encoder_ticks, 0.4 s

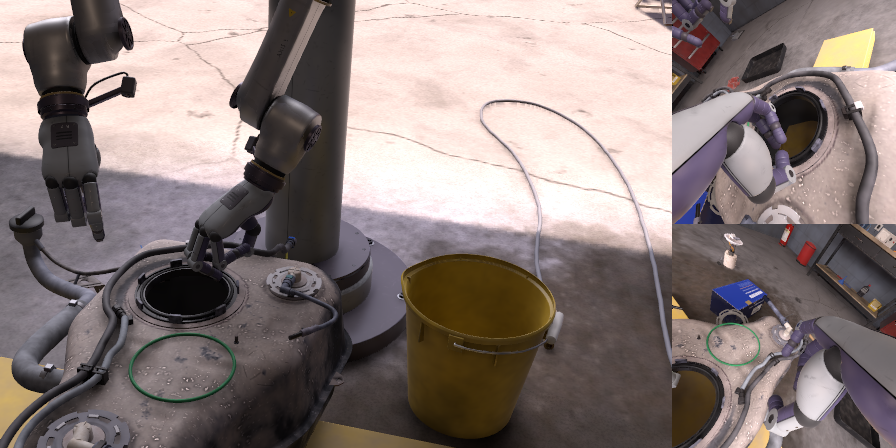R joints 13 79 82 -18 -17 -14, 624 -233 515, 1 10 -100, 96 27 3, 32, tips 17 14 124, 26 89 125, 6 36 99, -11 30 88. L joints -16 107 65 -3 -14 -34, 500 -76 386, -4 4 -100, -64 76 5, 14, tips 18 -38 113, 24 -64 114, 6 -73 131, -11 -30 88. Camera 1513 129 1048, -87 -3 -49, -7 100 6
2191,2943,2976,1846,1860,1884,32,17,14,124,26,89,125,6,36,99,-11,30,88,1866,3263,2791,2009,1886,1659,14,18,-38,113,24,-64,114,6,-73,131,-11,-30,88

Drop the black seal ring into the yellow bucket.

2191,2943,2976,1846,1860,1884,32,17,13,123,26,89,125,5,36,99,-11,31,88,1869,3270,2784,2005,1886,1661,24,17,-39,112,24,-64,114,5,-94,138,-11,-30,87
